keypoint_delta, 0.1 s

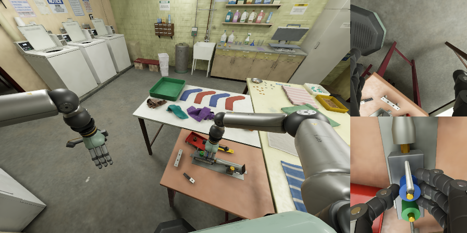R 223 725 394, -2 100 -6, -32 -6 -94, 25, tips 0 -21 144, 23 18 146, 0 22 146, -23 17 146. L -350 524 307, 0 100 1, -41 -1 91, 126, tips 0 76 145, 23 -74 147, 0 -74 147, -23 -74 147. Base. Camera 1657, 0 69 73, 100 0 0

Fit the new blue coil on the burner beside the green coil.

R501501500502500504497499496t500500500i500502500m500500500r500502500 L500500500 B500500500
